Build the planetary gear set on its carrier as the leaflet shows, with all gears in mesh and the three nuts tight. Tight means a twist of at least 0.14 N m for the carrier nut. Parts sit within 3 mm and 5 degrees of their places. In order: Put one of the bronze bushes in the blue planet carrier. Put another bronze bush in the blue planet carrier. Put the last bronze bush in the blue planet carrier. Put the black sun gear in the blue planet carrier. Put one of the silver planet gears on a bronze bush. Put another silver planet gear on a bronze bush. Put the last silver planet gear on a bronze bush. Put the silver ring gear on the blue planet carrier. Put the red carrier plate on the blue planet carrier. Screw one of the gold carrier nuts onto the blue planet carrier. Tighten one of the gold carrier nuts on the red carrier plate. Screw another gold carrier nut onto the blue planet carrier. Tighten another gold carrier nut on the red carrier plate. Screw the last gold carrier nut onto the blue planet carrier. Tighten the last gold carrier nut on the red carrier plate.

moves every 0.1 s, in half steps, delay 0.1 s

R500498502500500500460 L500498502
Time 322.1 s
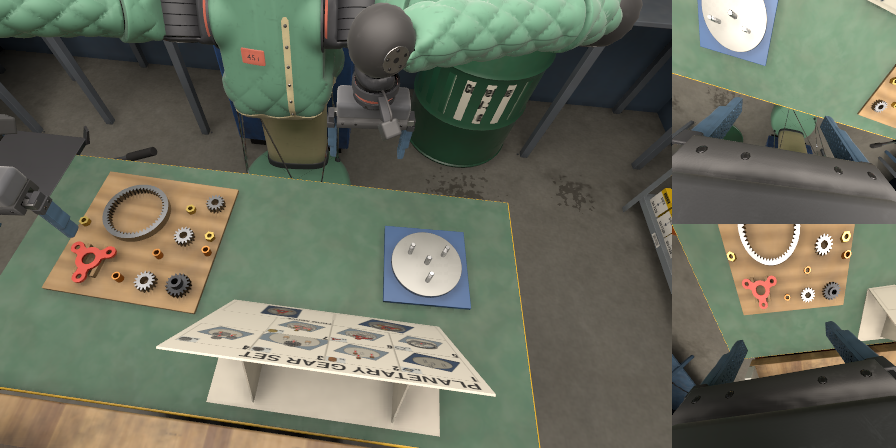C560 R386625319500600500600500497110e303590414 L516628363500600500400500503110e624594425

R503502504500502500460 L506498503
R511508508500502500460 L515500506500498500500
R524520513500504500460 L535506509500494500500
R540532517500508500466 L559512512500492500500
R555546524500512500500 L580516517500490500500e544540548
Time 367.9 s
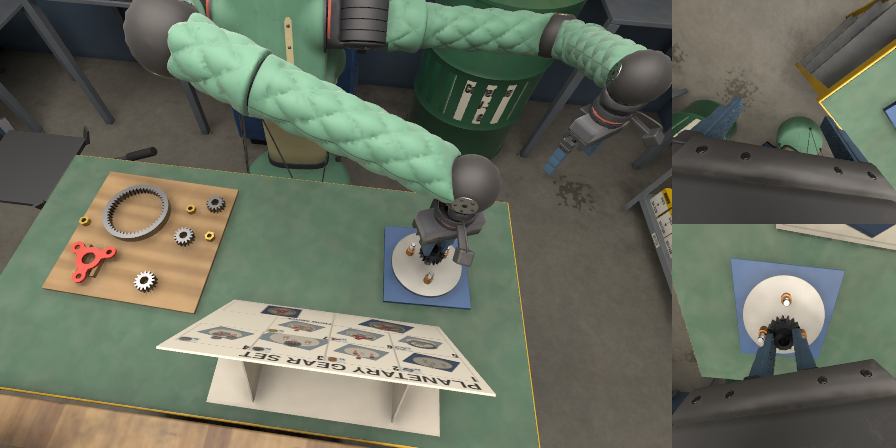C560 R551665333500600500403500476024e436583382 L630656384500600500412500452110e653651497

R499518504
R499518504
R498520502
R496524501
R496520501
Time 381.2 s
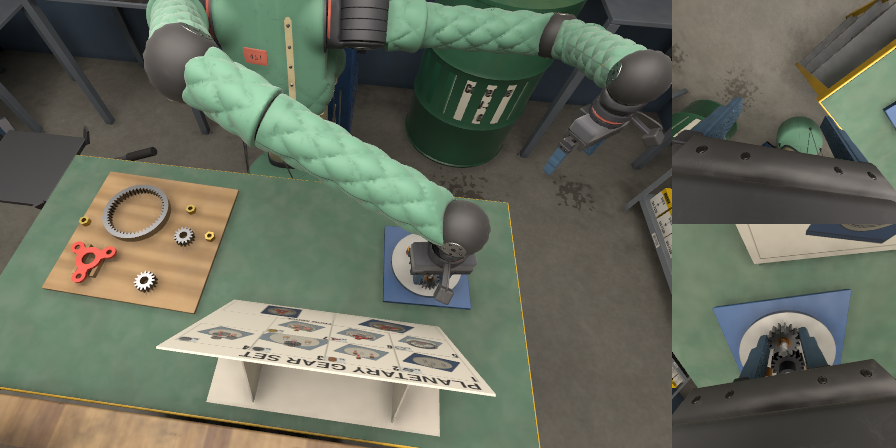C560 R551679323500600501400500498041e440592379 L630656384500600500412500452110e653651497

R498498502500500500500
hold
R498490502
R497478504
R497458504
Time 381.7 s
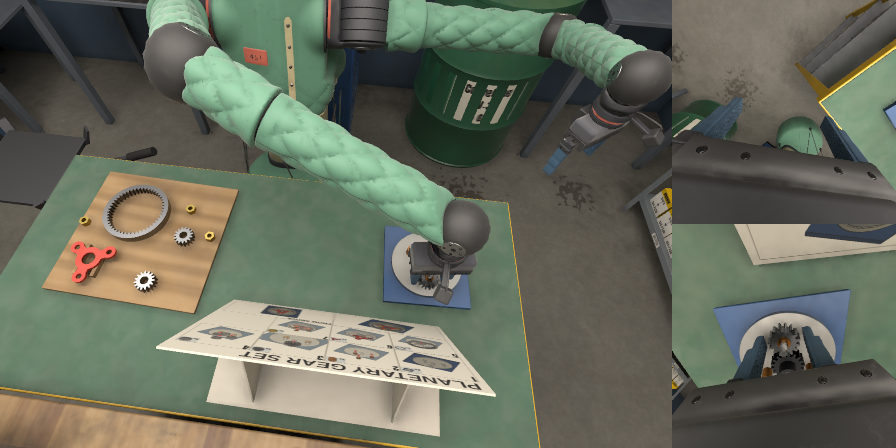C560 R551678322500600500400500498051e440592379 L630656384500600500412500452110e653651497

R497436504e519488513
R490426503
R477430507500498500500
R450452511500496500504
R423476516500494500500
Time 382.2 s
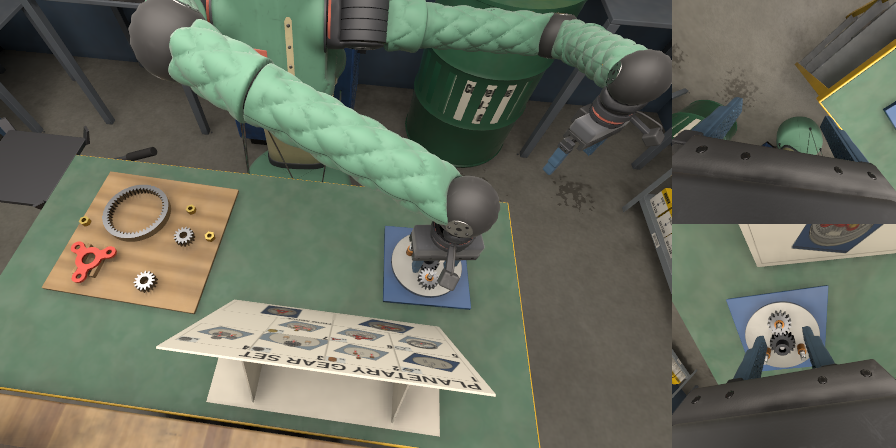C560 R548663323500600500400500497051e437584382 L630656384500600500412500452110e653651497

R403494517500492500500
R394500520500490500500
R390502524500490500500
R388504523502490500500e411484498
R386504523502490500500
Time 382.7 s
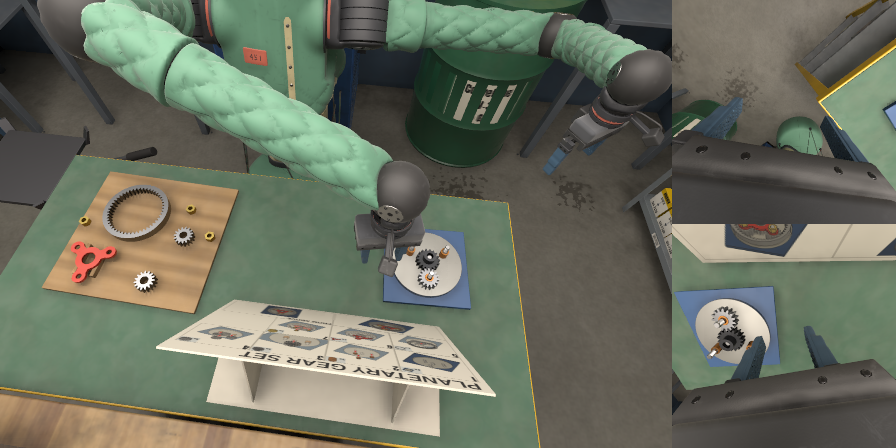C560 R522663328500600500401500489055e413575381 L630656384500600500412500452110e653651497

R388504523502490500500
R388504523500490500500
R386504523500490502500
R386504523500490502500
R386504523502490500500e411500514
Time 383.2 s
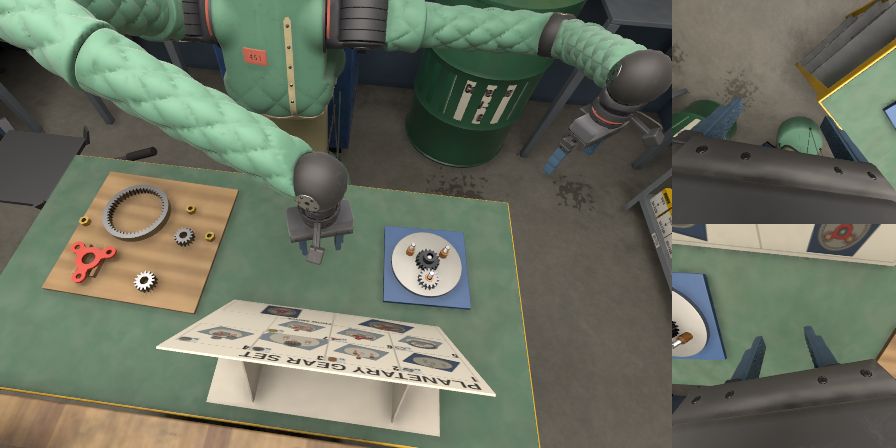C560 R493664333500600500402500480055e385570384 L630656384500600500412500452110e653652497

R386504523502490500500
R390504524500490500500
R388506523500490500500
R388506523500490500500e414510525
R386504523500490502500e413510531
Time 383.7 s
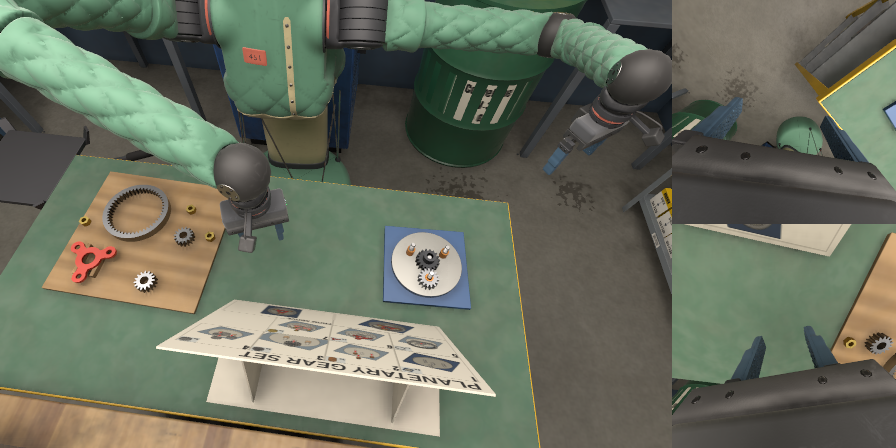C560 R463667339501600500404501471055e357569390 L630656384500600500412500452110e653652497

R388502523502490502500e413512533
R390504524502490500500e415518535
R386504523500490500500e410520540
R392506522500490500500e420522540
R399504519500490502500
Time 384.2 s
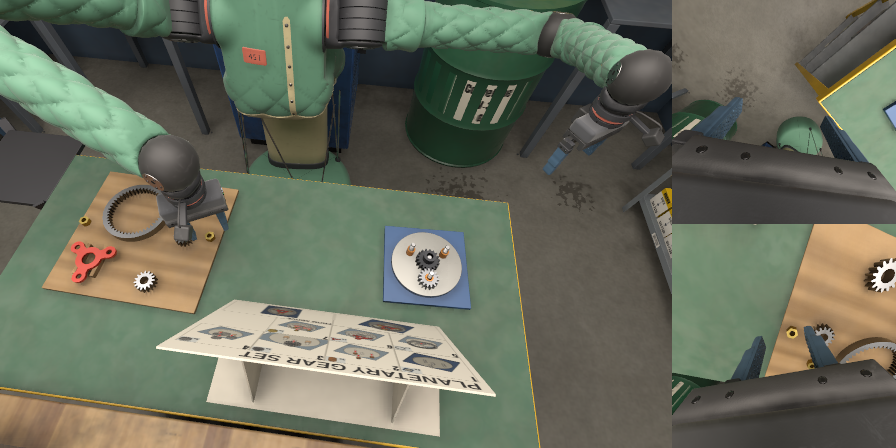C560 R434668344501600500407500462055e331571402 L630656384500600500412500452110e653652497

R421510518
R448522511500496500500
R473526506
R490522503
R496512503
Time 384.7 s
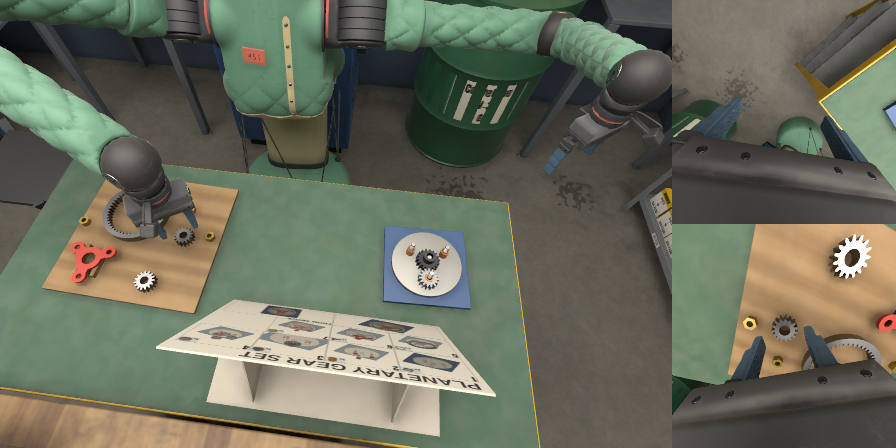C560 R419673347501600500409500458055e316577410 L630656384500600500412500452110e653652497

hold
hold
hold
hold
hold
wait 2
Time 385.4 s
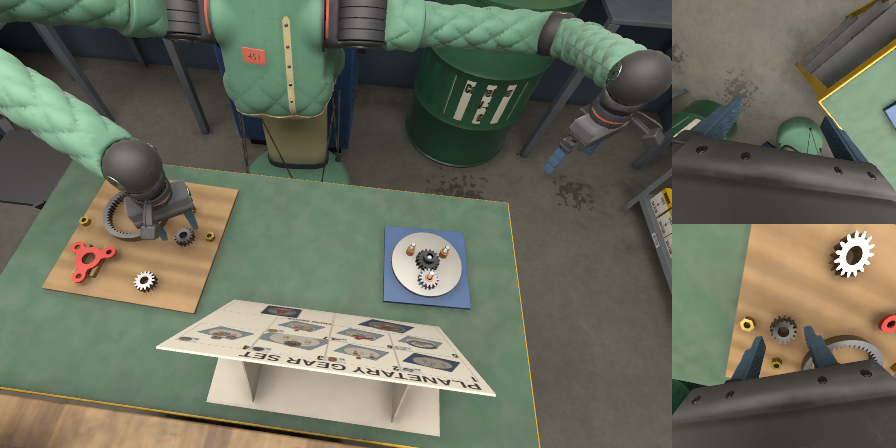C560 R419675347500600500409500458055e316577410 L630656384500600500412500452110e653652497

R500506502
R500516500500498500500
R498526500
R498530502
R497524504
R500514502e504520482
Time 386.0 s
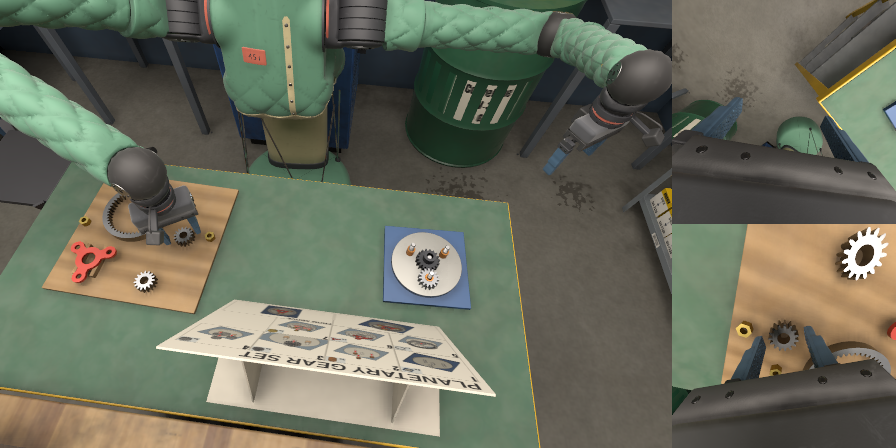C560 R419680347500600500410500457055e317580408 L630656384500600500412500452110e653651497

R500504502e504518484
Re506512489
hold
R498498502500500500460
R498498502500500500460
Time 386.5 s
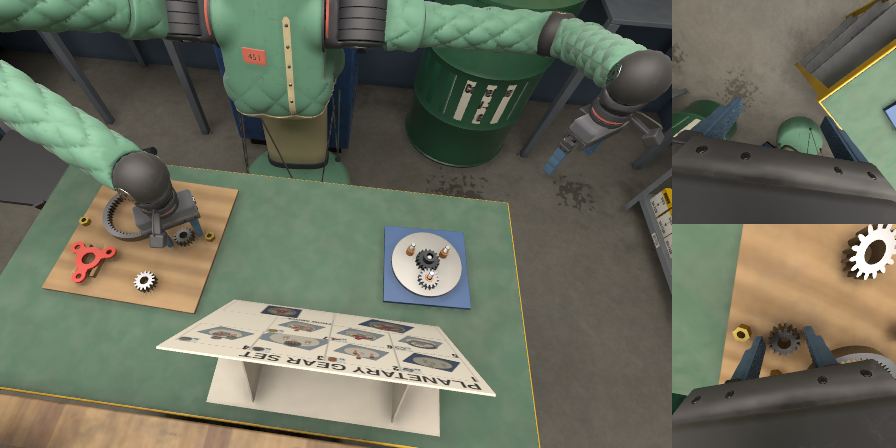C560 R419682347500600500410500457055e316582406 L630656384500600500412500452110e653652497

R498498502500500500460
R498498502500500500490
R498498502500500500490
R498498502500500500490
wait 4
R498486502
R498472502
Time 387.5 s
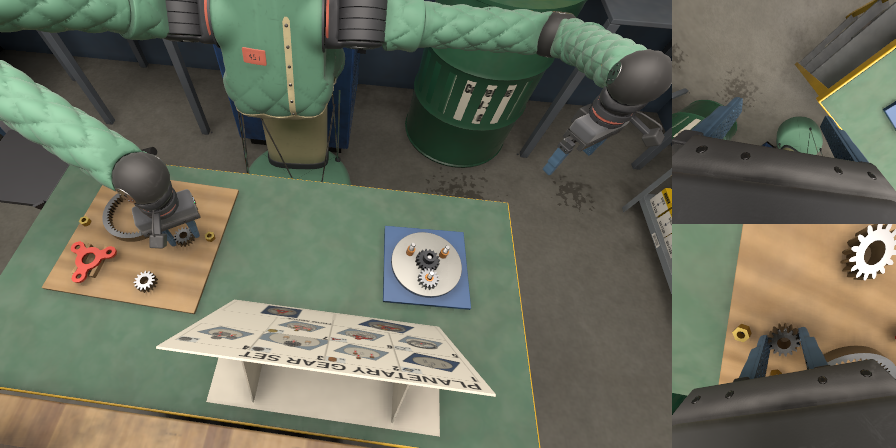C560 R419682347500600500410500457041e316582406 L630656384500600500412500452110e653652497

R498450502
R499430504
R506420503e511472510
R516426500e522470501
R541446497500496500500e541474483
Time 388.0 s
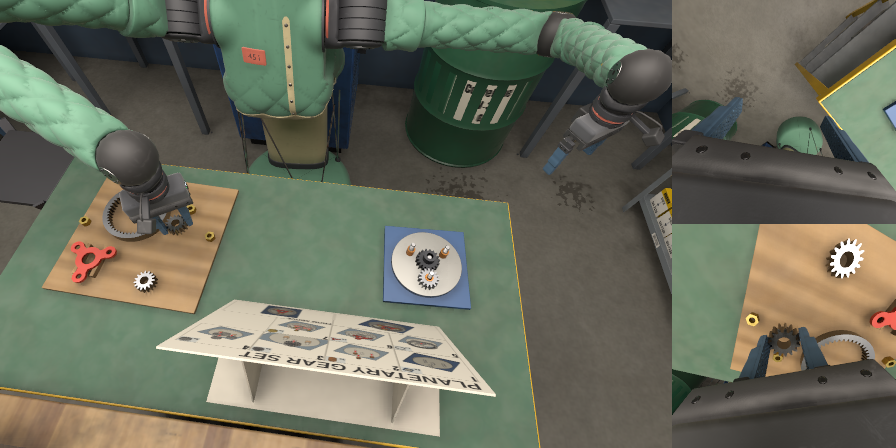C560 R420667347500600500410500457041e315578410 L630656384500600500412500452110e653652497

R563472496500494500500e557484463
R585488495500492500500e576488448
R602492493500490500500e587490441
R605498496500488500500e595492440
R608496494498488498500e596496442
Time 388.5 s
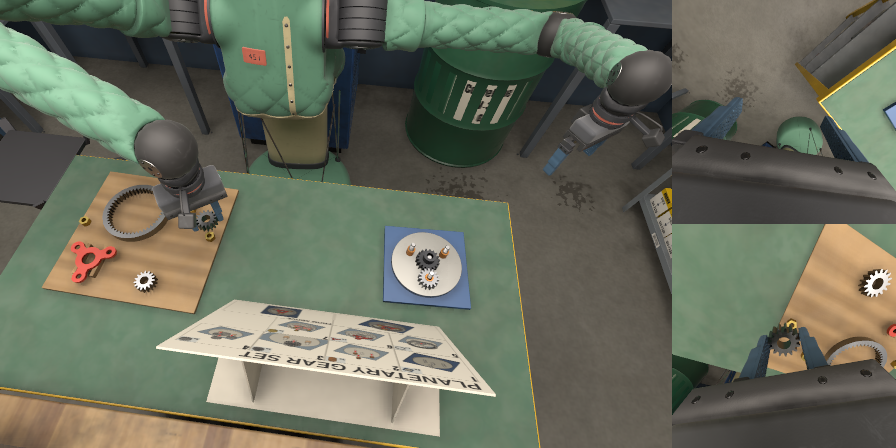C560 R440662345499600501413500451041e330572403 L630656384500600500412500452110e653651497

R607496496498490498500e598500445
R608496494500490498500e600504447
R604498494500490500500e601506451
R606498494500490500500e603510453
R605498496498490500500e603512457
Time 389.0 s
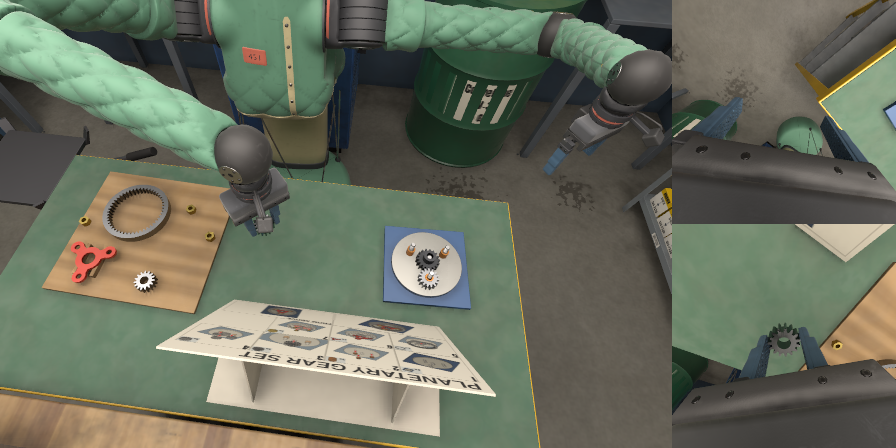C560 R469662343499600501418500443041e354570391 L630656384500600500412500452110e653652497

R608496494498488498500e604514459
R606496494498488498500e606516464
R604496494500490498500e607522468
R605496496500490500500
R606496494498490500500
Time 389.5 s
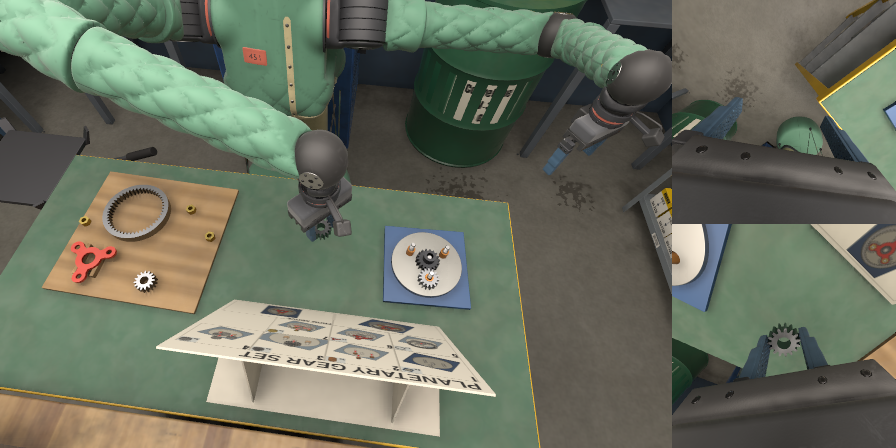C560 R498662341500600501424500435041e380572383 L630656384500600500412500452110e653651497

R606496494498490498500
R603496496500490498500
R605496496500488500500e615532487
R603496496498490500500e616532491
R598496495498490500500e610534494
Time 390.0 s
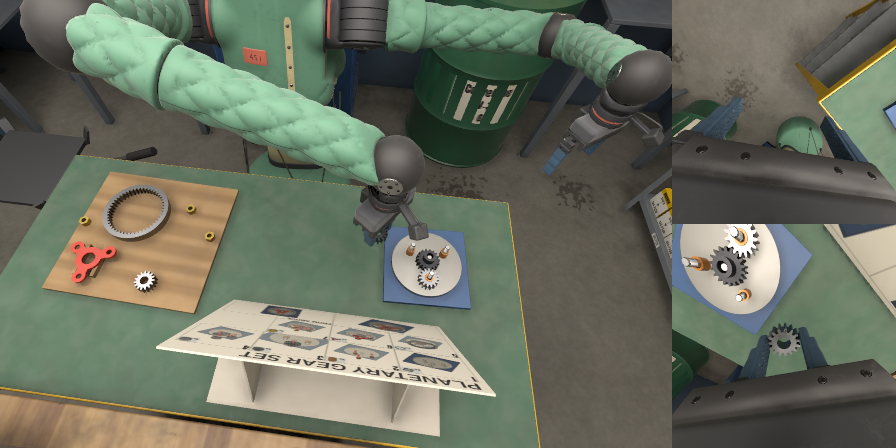C560 R526662340499600501431500428041e406578378 L630656384500600500412500452110e653652497

R583500495498492498500e595536497
R555510497498494498500
R528520500
R510520499
R502514500
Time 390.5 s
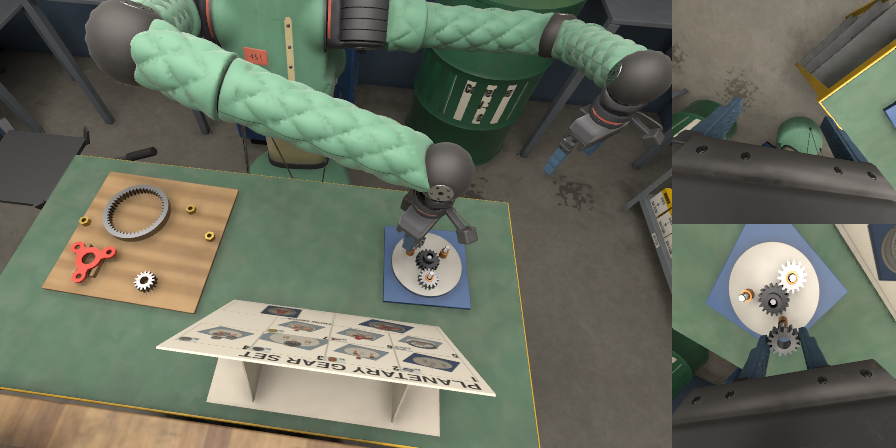C560 R543665339500600500435500424041e424583378 L630656384500600500412500452110e653651497

R498504502
hold
hold
hold
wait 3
R498506502
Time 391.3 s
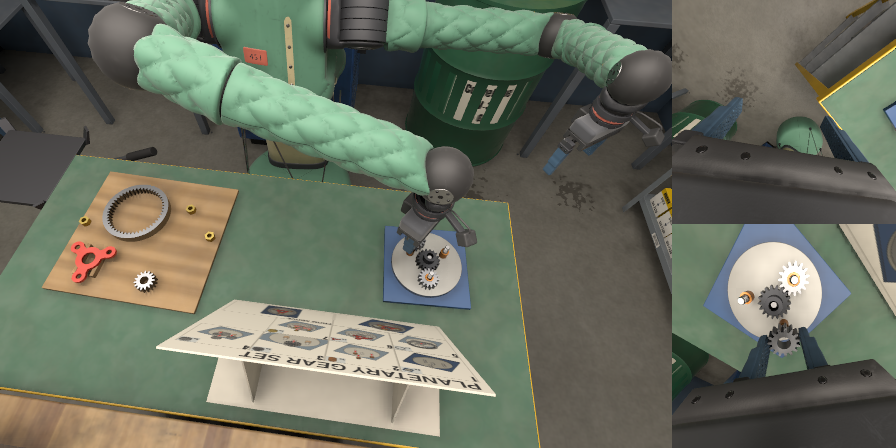C560 R543667339500600500435500424041e424585378 L630656384500600500412500452110e653651497

R498516502500498500500
R498528502
R498530502
R498524502
R499516504
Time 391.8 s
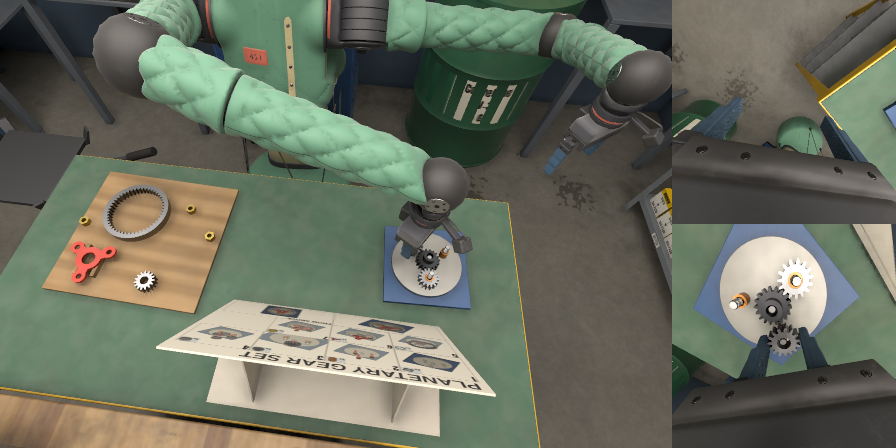C560 R543673338500600500435500424041e425588377 L630656384500600500412500452110e653651497

R499516504
R498520502
R498516502
R498510502
hold
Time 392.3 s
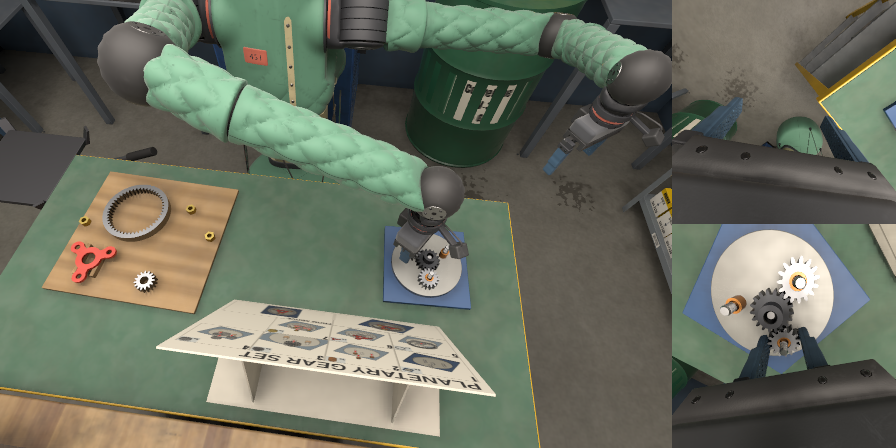C560 R543678339500600500435500424041e425590376 L630656384500600500412500452110e653651497

R497498504
hold
hold
R498498502500500500510
hold
hold
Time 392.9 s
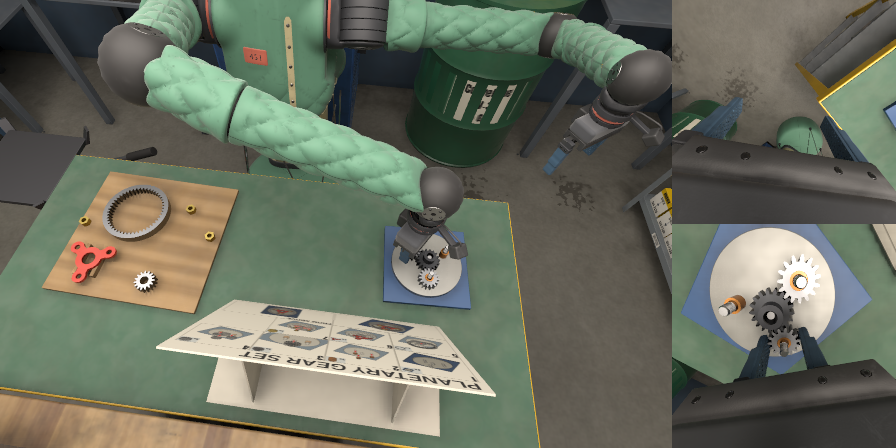C560 R543679339500600500435500424041e425590375 L630656384500600500412500452110e653651497

hold
R498494502
R498486502
R498472502
R498450502
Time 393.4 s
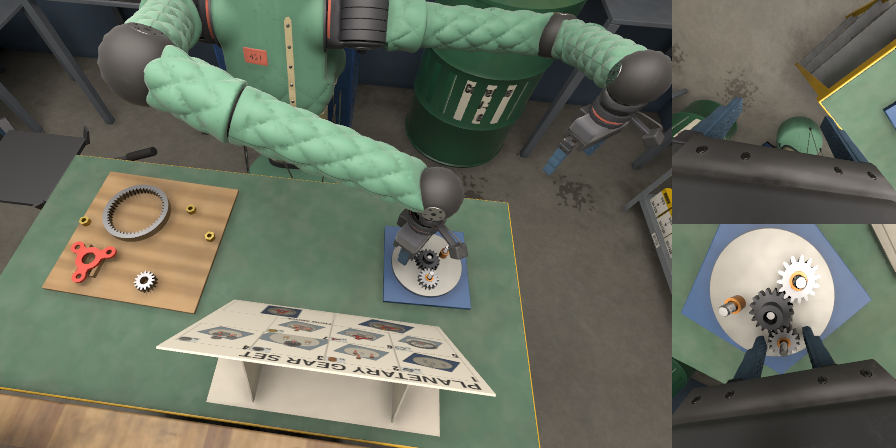C560 R543678339500600500435500424051e425590375 L630656384500600500412500452110e653651497

R496432501
R486428500
R470436498500500500504e487478508
R442460494
R418482493
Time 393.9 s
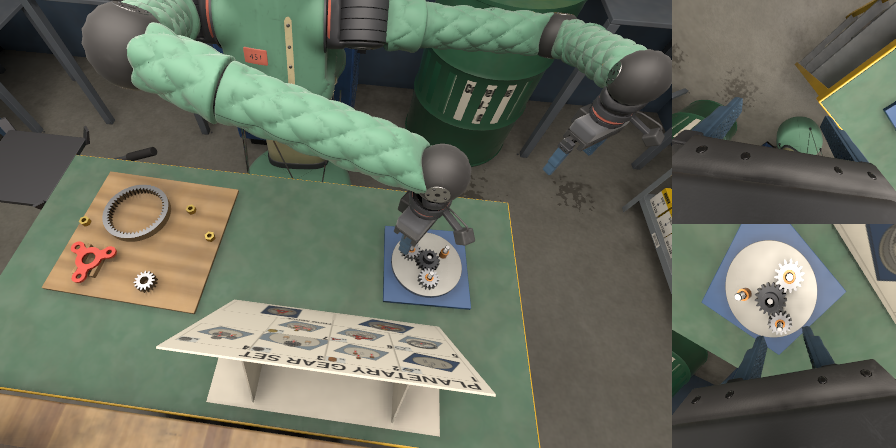C560 R541664338500600500435500424051e421583378 L630656384500600500412500452110e653651497

R403498489
R393502488
R388504489e418500495
R388504489e417500499
R392502490e419504501
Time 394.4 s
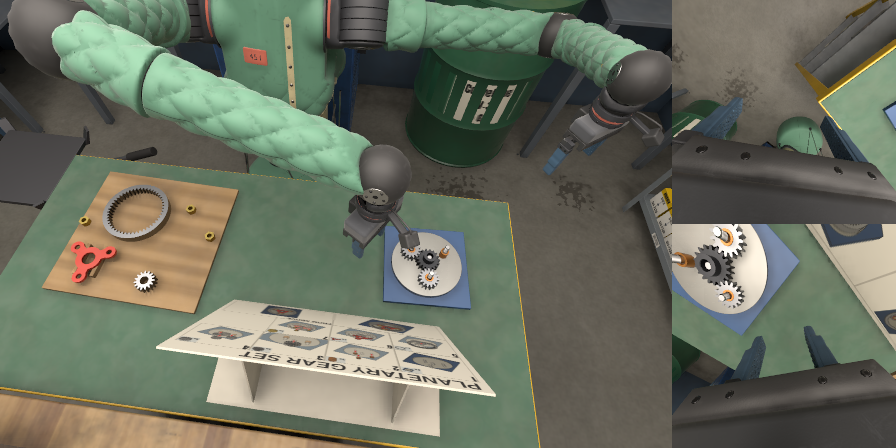C560 R516663335500600500435500424055e398579377 L630656384500600500412500452110e653651497

R388504489e417508503
R388504489e419510505
R391502487e422510508
R391502487e422512510
R390504489e422514512
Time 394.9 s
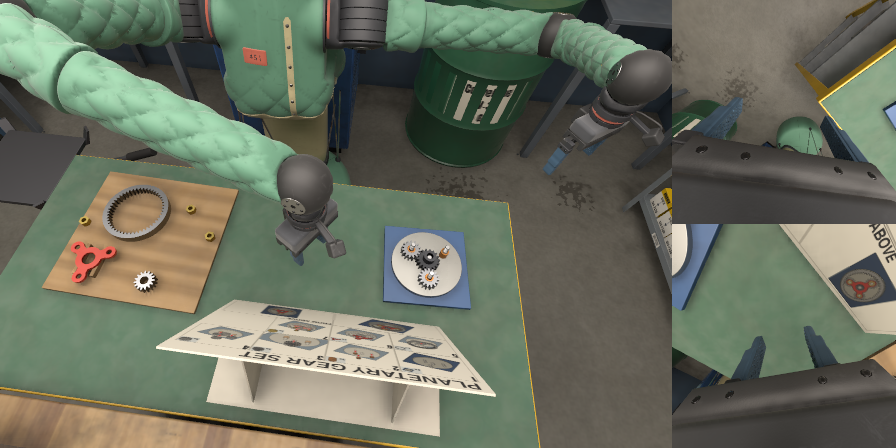C560 R487664331500600500435500424055e373579380 L630656384500600500412500452110e653652497

R390504489e423514514
R389502487500498500500e423514518
R388504489e427518518
R390504489e429520521
R391504487e431520521
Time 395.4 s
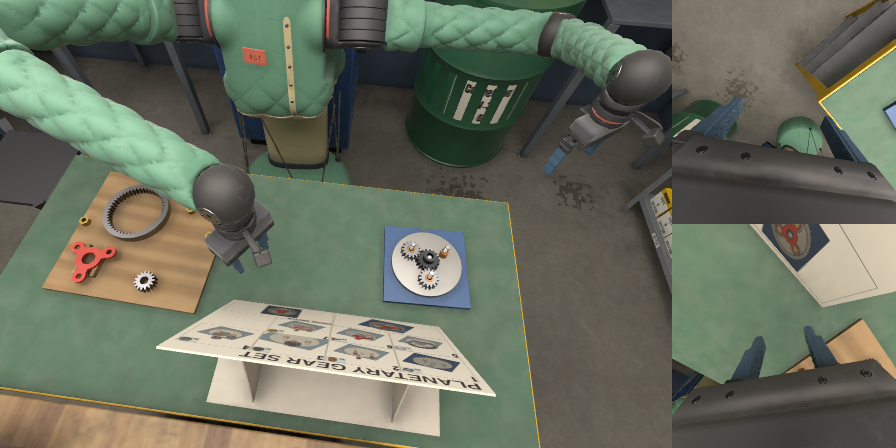C560 R458666328500600500436500423055e349580386 L630656384500600500412500452110e653652497

R390504489e432520523
R388504489e434520525
R388504489e436522528
R390504489e440524528
R392504490e444524529
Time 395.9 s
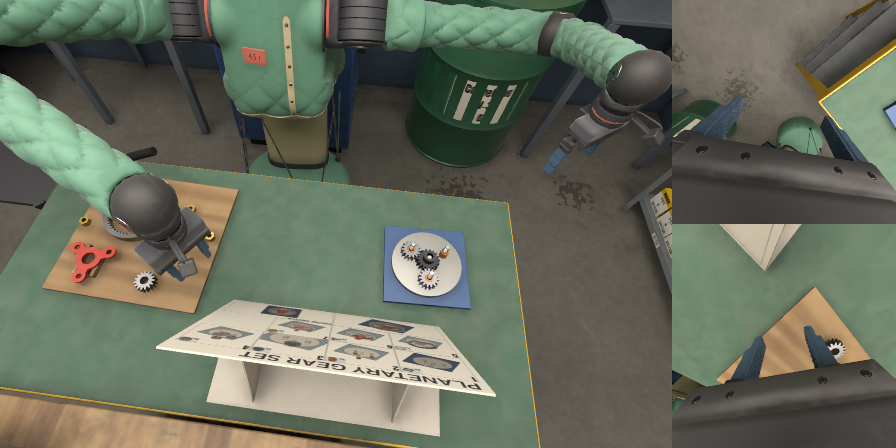C560 R430668324500600500436500423055e328584395 L630656384500600500412500452110e653651497

R399504488e450522528
R413506490
R440516494
R464524497
R484522500
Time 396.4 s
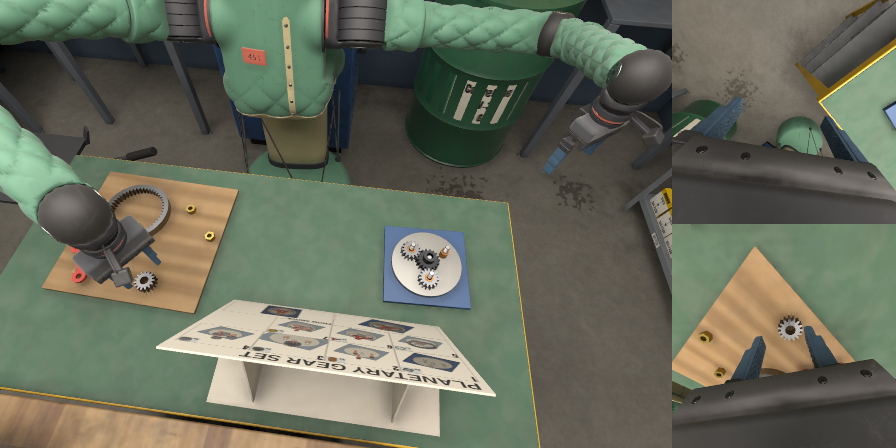C560 R406671321500600500436500423055e314590404 L630656384500600500412500452110e653652497

R494514501
R497506504
R497502504
hold
hold
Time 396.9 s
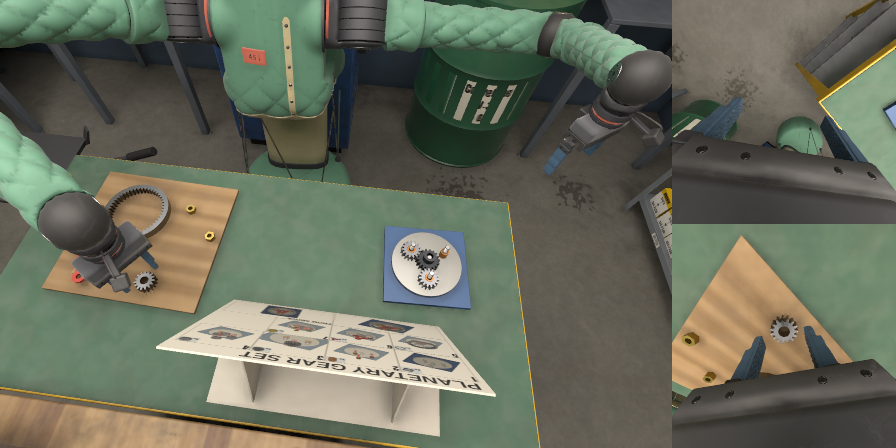C560 R404675321500600500436500423055e312592404 L630656384500600500412500452110e653652497

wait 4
R500506502
R500516502500498500500
R498526502
R498528500
R498522502
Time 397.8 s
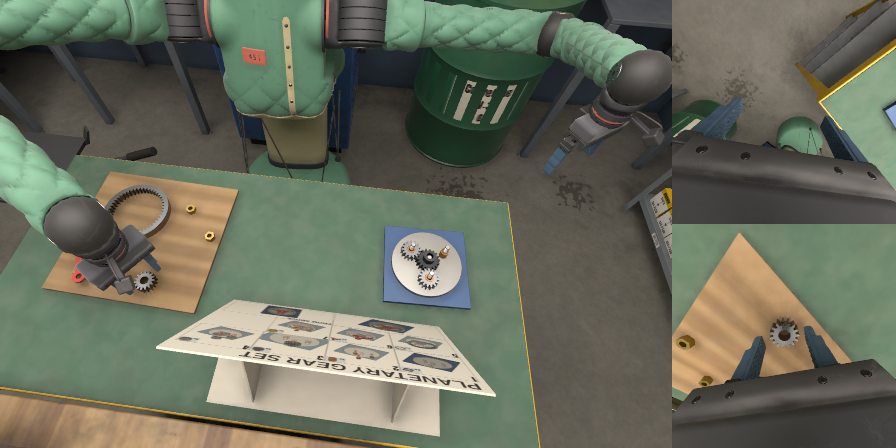C560 R405678320500600500437500423055e313593403 L630656384500600500412500452110e653652497

R498514502
hold
R500500502
R500498502500500500460
R498498502500500500460
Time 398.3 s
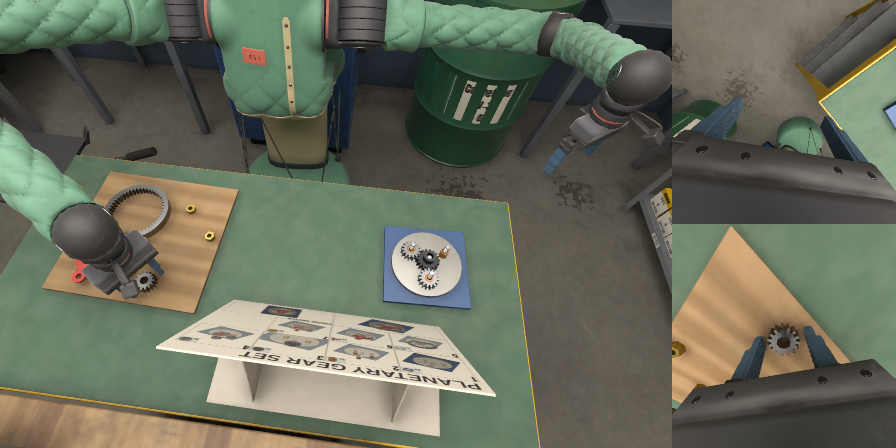C560 R405682320500600500437500423055e313595402 L630656384500600500412500452110e653652497

R498498502500500500460e511496491
R498498502500500500490
R498498502500500500490
R498498502500500500490
hold
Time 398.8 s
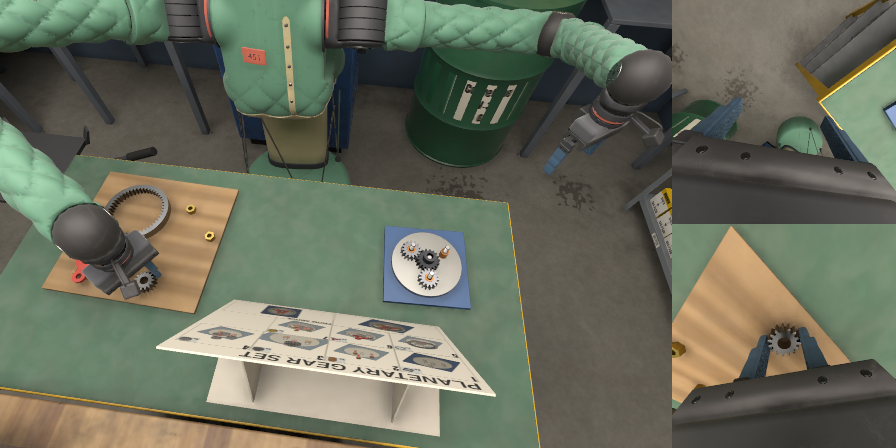C560 R405682320500600501437500423041e313594402 L630656384500600500412500452110e653652497

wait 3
R499486504
R499470504
R500444502
R500424502
R508418503
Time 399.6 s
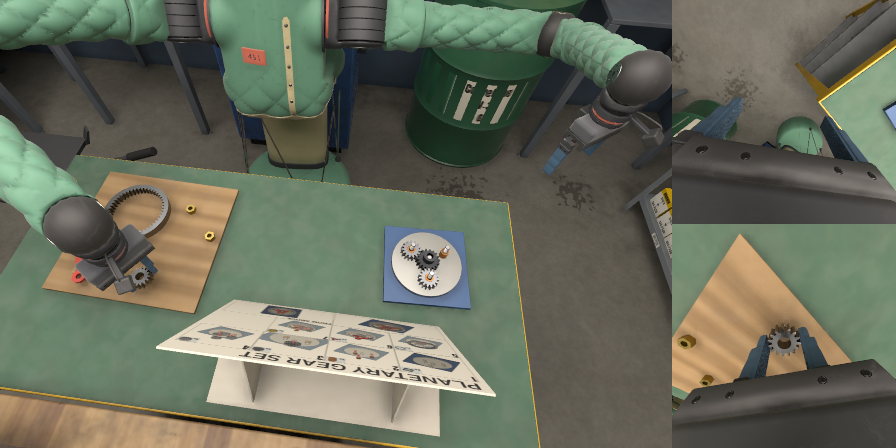C560 R405675320500600501437500423041e313592403 L630656384500600500412500452110e653652497

R520426505500496500500e523472495
R548450506500490500500e539474481
R574474508500486500500e555482465
R597492511500482500500e567492452
R607494512500480500500e573494449
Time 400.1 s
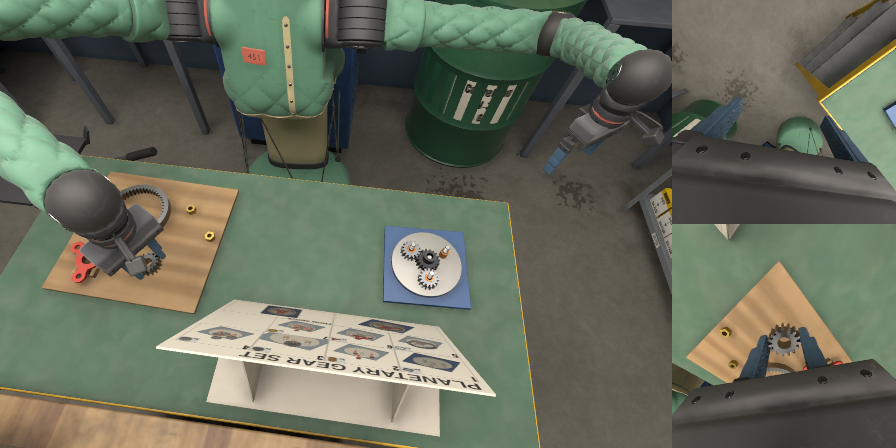C560 R417662322499600501443500418041e319585402 L630656384500600500412500452110e653652498

R609496515500478500500e578494448
R609496515500478498500e579496450
R611496515498478498500e586500449
R611498515498480498500e589502451
R613498513500478500500e593504452
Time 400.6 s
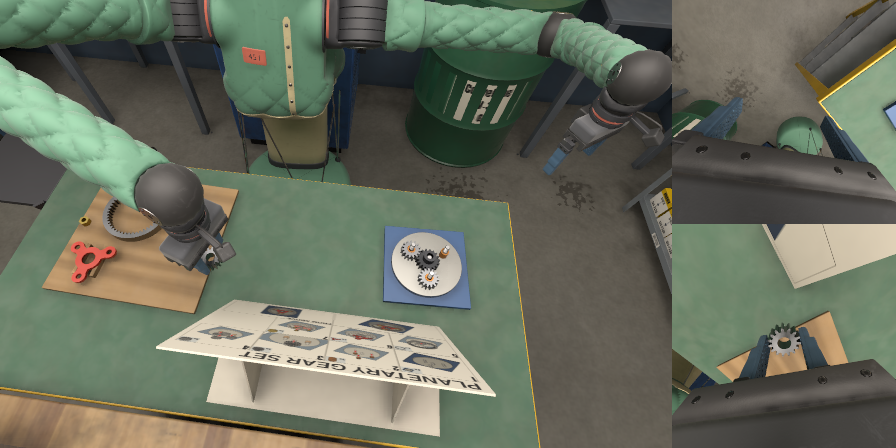C560 R447661325500600500460500408041e338583391 L630656384500600500412500452110e653652497

R611498513500478500500e597506454
R613496515500478498500e599508457
R611496515500480498500
R609496515498480500500
R609498513498478500500
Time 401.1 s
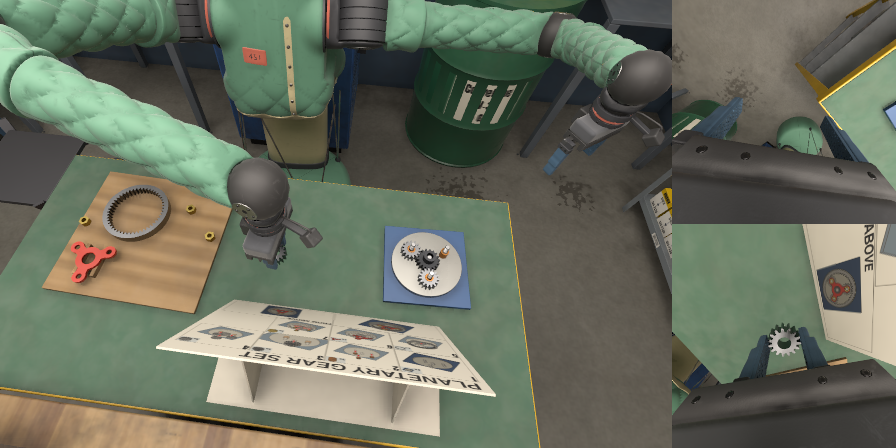C560 R477662328499600501478501402041e361582381 L630656384500600500412500452110e653651497

R613496513500478498500e609516470
R611496513500480498500
R611496515498478500500
R613496515498478500500
R609496515500480500500e613524485
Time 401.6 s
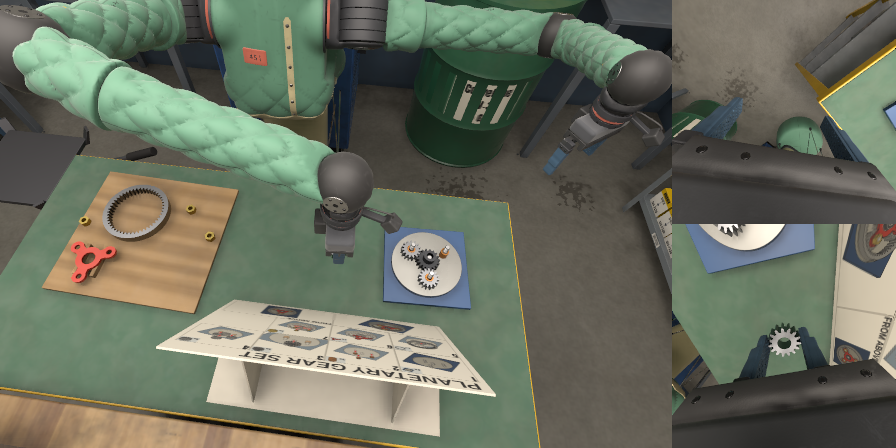C560 R507662331499600500498500400041e387585375 L630656384500600500412500452110e653652497

R611496515500478498500e616526489
R609496515498478498500e616526495
R609498513498480498500
R609496513500480500500
R609496515500478500500
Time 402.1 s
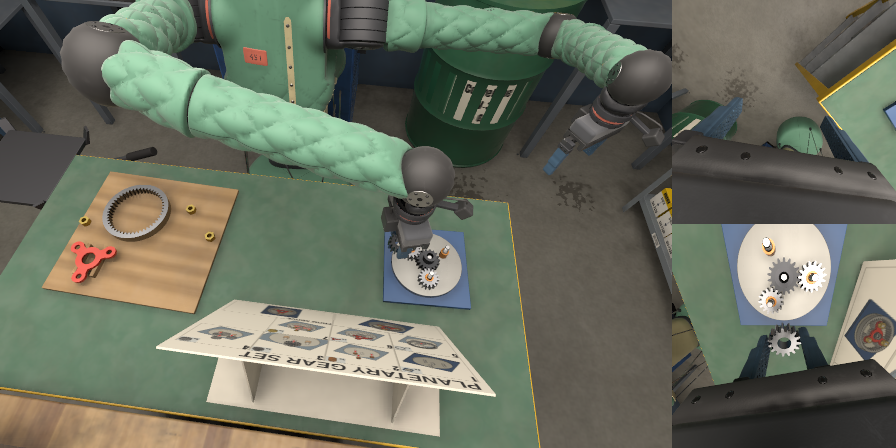C560 R537662335500600501518501402041e414589374 L630656384500600500412500452110e653651497

R601496513498480500500
R589498512498482498500
R565508509498488498500
R536520505498494500500
R512520504
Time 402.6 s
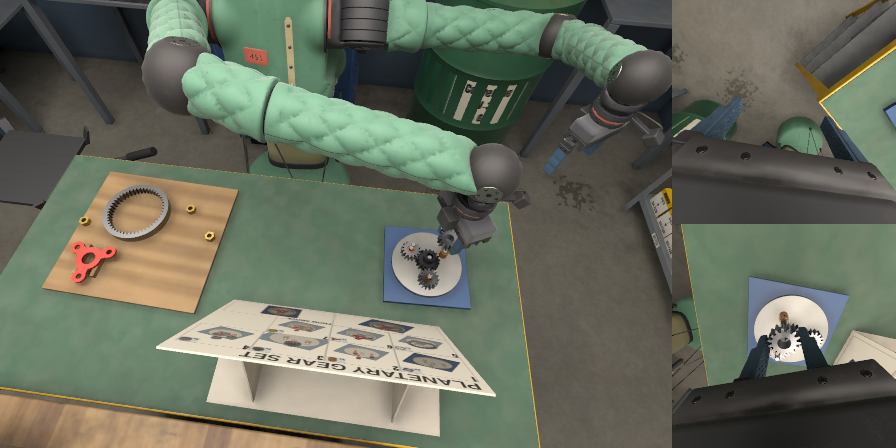C560 R560663337499600500532500405041e438596377 L630656384500600500412500452110e653651497

R502516502500498498500
hold
hold
hold
hold
